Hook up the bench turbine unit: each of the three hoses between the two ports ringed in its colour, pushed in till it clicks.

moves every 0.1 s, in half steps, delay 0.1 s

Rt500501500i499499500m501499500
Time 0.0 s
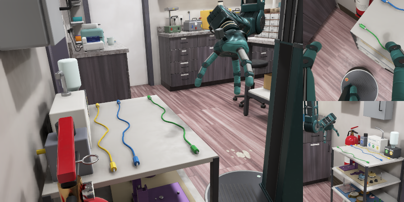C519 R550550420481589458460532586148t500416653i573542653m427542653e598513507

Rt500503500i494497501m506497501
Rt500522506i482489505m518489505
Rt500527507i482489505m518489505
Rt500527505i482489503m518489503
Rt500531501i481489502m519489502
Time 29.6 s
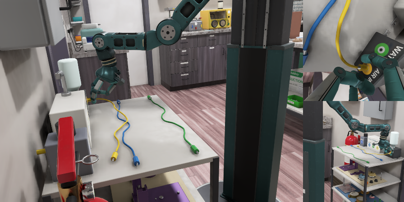C519 R436577490452587487416450478040t500529604i524514652m476514651e514514482

Rt500500502
Ri500500501
hold
R502496500
R512482500500500502500
R526470499498498506500
R551466484495490514500
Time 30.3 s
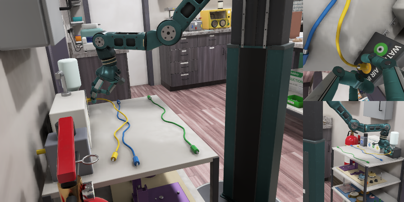C519 R437576490451586487417450478040t500529606i524514653m476514652e515515481

R571470469491484522500
R588476457489478524500
R594482451489476526500
R594488447489474522500
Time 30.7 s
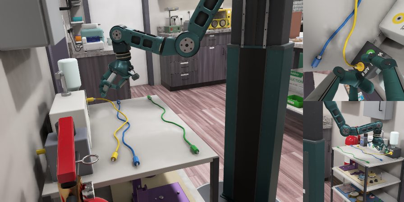C519 R450569484442579477426438473040t500529606i524514653m476514652e533527479

R594488445491474518500
R586488439493472514500
R577490431496470510500
R561494418496468506500
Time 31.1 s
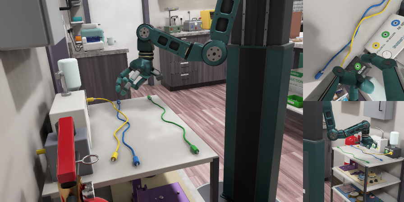C519 R469566473438569462441427464040t500529606i524514653m476514652e556535475

R545498408498466502500
R532500401500464500500
R526500399500464500500
R524500399498464500500
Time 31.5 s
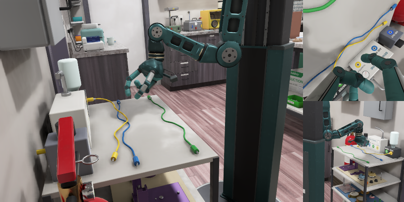C519 R480565453447567447453425452040t500529606i524514653m476514652e564536472

R522500397498464500500
R518502397500464500500
R512504394502466500500
R504506394504468498500
